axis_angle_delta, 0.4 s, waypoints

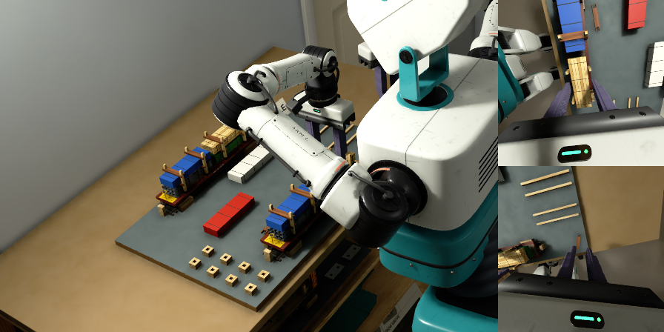R 317 -319 139, 0 0 -100, -42 -91 0, 25. L 344 -76 112, 0 0 -100, 100 -6 0, 53. Base. Camera -486 1152 1203, 53 -61 -58, -81 -56 -15

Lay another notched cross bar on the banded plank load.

right position: -0.4 1.1 -5.8
left position: 2.9 5.9 2.9; rotation: 0.01 -0.06 1.00 2.0; gripper: 2.5
base: 0.0 0.0 0.0
